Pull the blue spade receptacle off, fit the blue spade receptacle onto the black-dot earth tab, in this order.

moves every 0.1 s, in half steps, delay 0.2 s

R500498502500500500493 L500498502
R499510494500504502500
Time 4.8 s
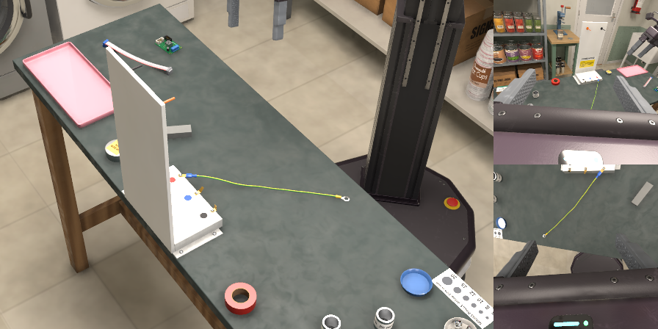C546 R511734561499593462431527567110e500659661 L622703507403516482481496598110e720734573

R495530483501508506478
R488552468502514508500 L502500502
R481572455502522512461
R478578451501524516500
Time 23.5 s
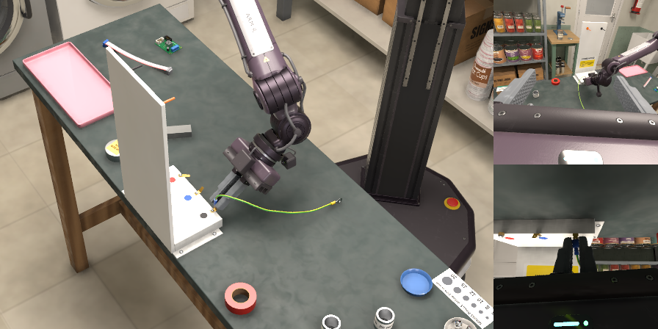C546 R493801510435564459558508419009e495713592 L623703507403516482481496598110e720733573

R501518504501500494500e500500498
R503518504520500508500
R502520502529498515500
R502520502527498513500
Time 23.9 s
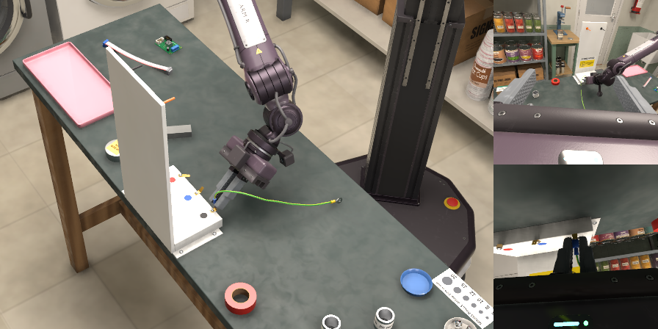C546 R493802510440565453558495419009e492709596 L623703507403516482481496598110e720733574

R502520502506498499500
R501520504487498484500
R501522504477496476500
R501522504479498478500
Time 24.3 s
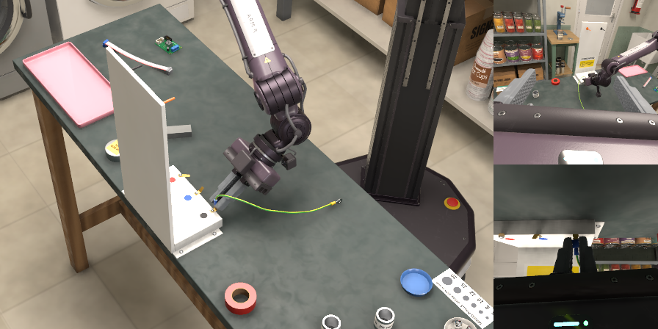C546 R493802510436564458558505419009e495713592 L623703507403516482481496598110e720733573

R501522504500498492500
R501522504522498508500
R502524502531500514500
R502524502527498513500e529526462
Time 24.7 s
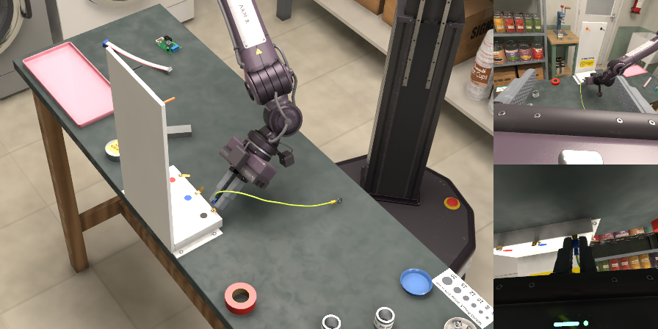C546 R493802510440564452559494419009e492709596 L623703507403516482481496598110e720733573

R502522502508498498500e508504486
R500522502486496482500e487482515
R501522504477496476500
R501522504481498477500
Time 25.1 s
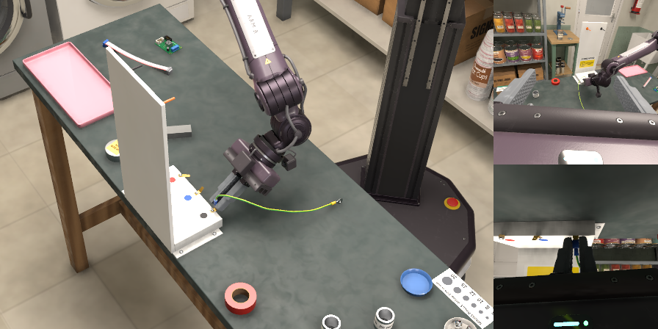C546 R493802510435564458558505419009e495713591 L623703507403516482481496598110e720733573

R501522504502500491500
R501522504522500508500
R502522502529498515500
R502522502527498513500
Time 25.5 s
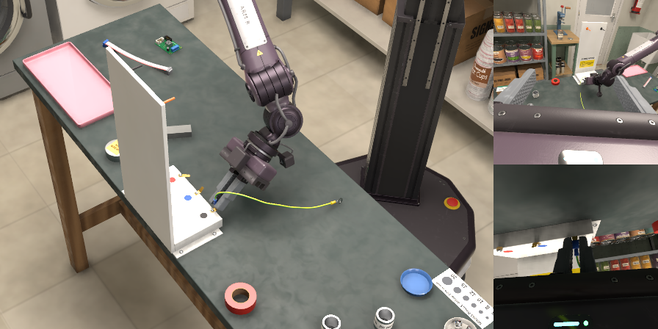C546 R493802510440565453558495419009e492709595 L623703507403516482481496598110e720733573

R502522502506498499500
R502522502487496484500
R500516502477496478500
R499516504479498478500
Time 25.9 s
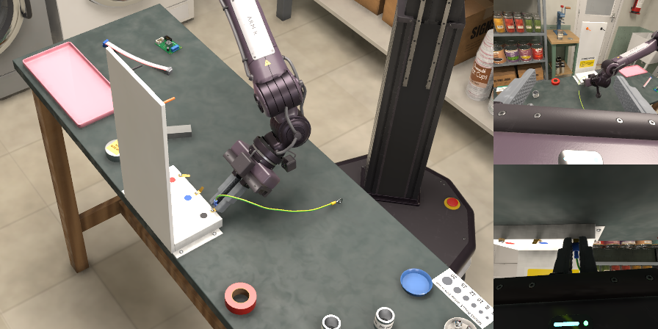C546 R493803510436564458558505419009e496713591 L623703507403516482481496598110e720733573

R501516504498498492500
R500516502520500508500
R502516502529500515500e527524460
R502516502525498515500
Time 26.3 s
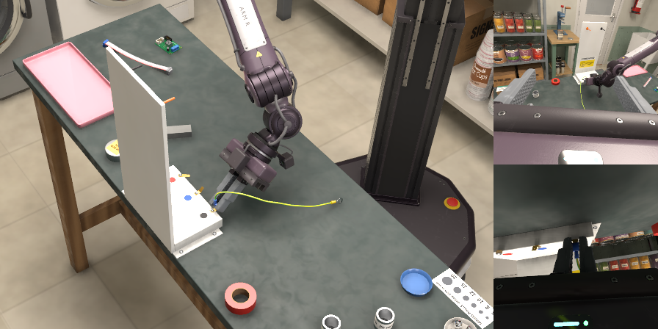C546 R493804510441565452559494419009e492709596 L623703507403516482481496598110e720733573

R502516502506498501500
R500516502487498484500
R500516502477496478500
R501516504480498479500 L496500501
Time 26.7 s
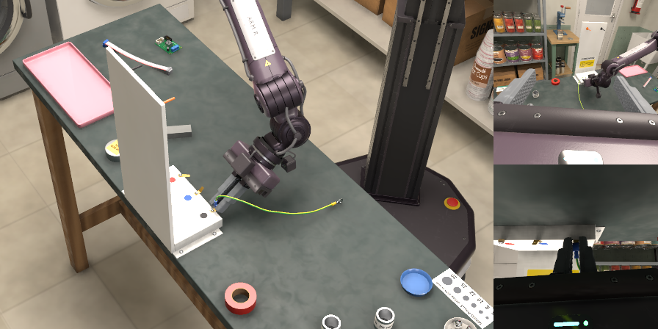C546 R493804510436564458558505419009e496713591 L623703507403516482481496598110e720733573

R501516504500500492500
R501518504518500507500
R500516502520498510500
R502514502515498505500 L500500500
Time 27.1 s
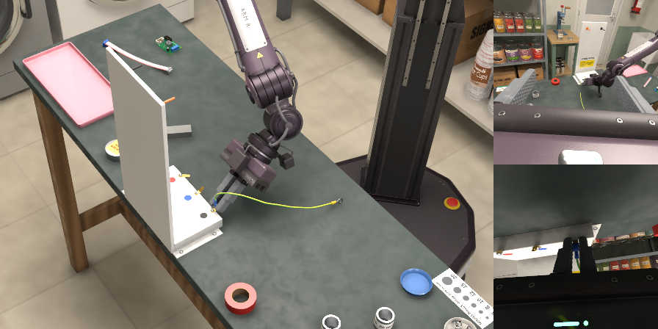C546 R493804510440565453558495419009e493709595 L623703507403516482481496598110e720733574

R500508502506498497500
R500502502497498493500
R500496502
R500492502 L499498504
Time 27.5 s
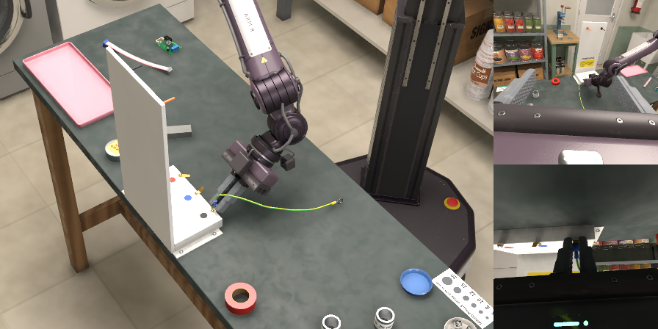C546 R493804510438565457559502419009e494712592 L623703506403516482481496598110e720733573

R500490502
hold
R500490502498500500500
hold
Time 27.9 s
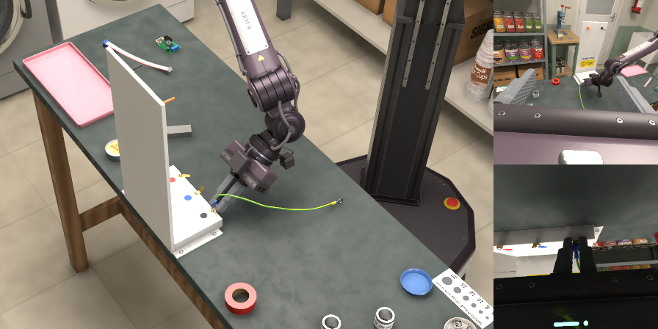C546 R493804510440567456559500419009e493711594 L622703506403516482481496598110e721733574

hold
R500492502
R500496502498500502519
Re504498489
hold
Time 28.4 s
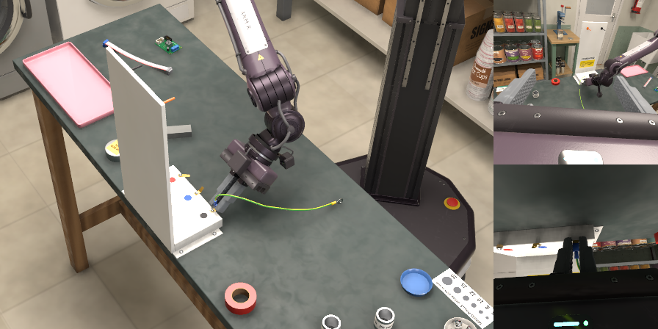C546 R493804510440567456559500419009e493711594 L622703507403516482481496598110e721733574

hold
R503502506
hold
R503500504
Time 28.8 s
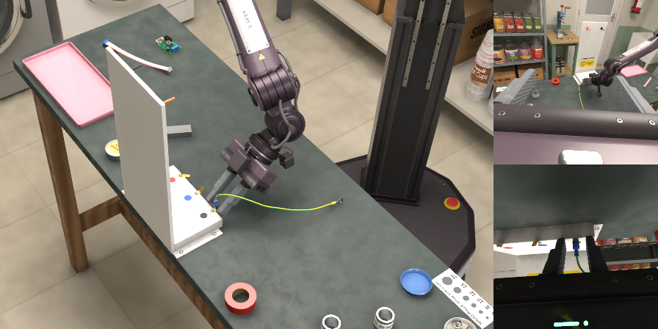C546 R493803510439566456559500419028e493710593 L622703507403516482481496598110e720734574

R507492507
R512482512
R522470518
R533458524e494510523
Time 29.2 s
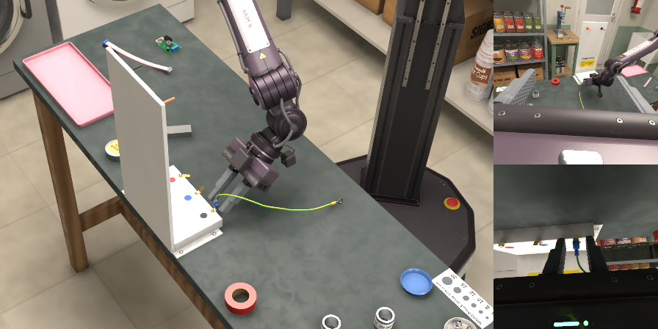C546 R494802511439566456559500420028e493710594 L622703507403516482481496598110e720734574

R541446531e495524536
R546440536e501538536
R545438534e512554530
R543444530e526570519
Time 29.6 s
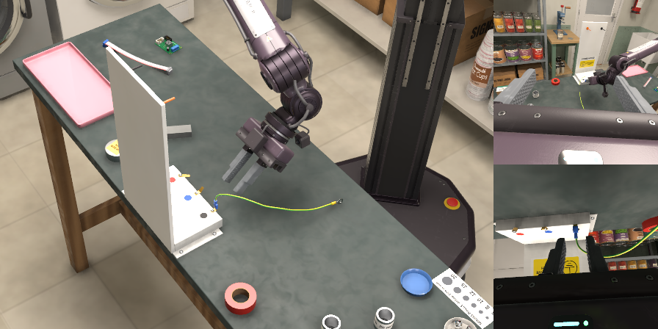C546 R502792517440566455560500420028e491712600 L622703507403516482481496598110e721733574

R531458523e537578511
R525470514500500500500e547586520
R516480511e550586535
R505490513e534554528
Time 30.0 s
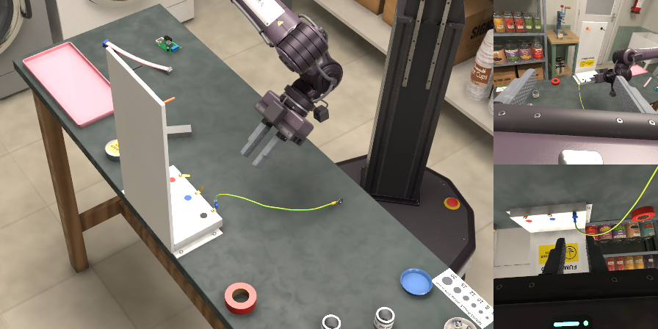C546 R510781522440566455560500420028e496725606 L622703507403516482481496598110e720733574

Re514518508
R500498502500502500500
R500500500500502500500
R500500502
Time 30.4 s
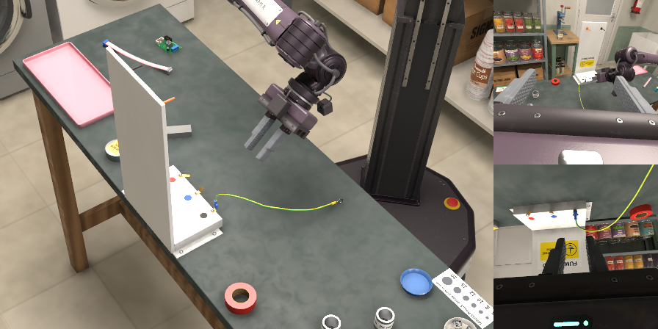C546 R511779524440566455560500420028e502737611 L622703507403516482481496598110e720734573

hold
hold
hold
hold
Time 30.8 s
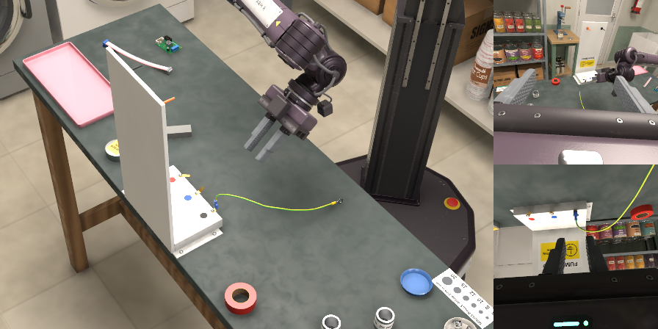C546 R511779523440566456559500419028e503737612 L622703507403516482481496598110e720734573

hold
hold
hold
hold
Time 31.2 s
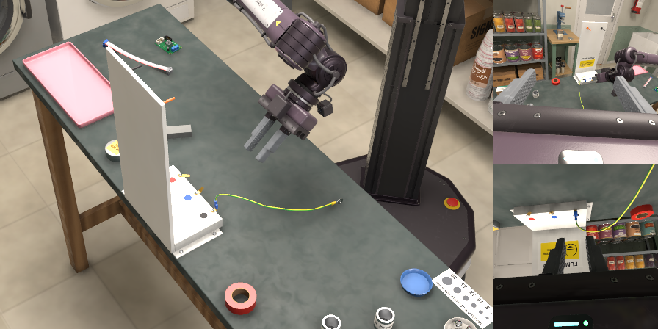C546 R511779523440566456559500419028e503737612 L622703507403516482481496598110e720734574

hold
hold
hold
hold
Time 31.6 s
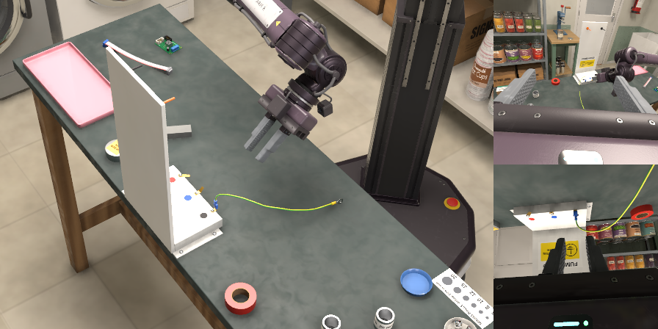C546 R511779523440566456559500419028e503737612 L622703507403516482481496598110e720734574

done
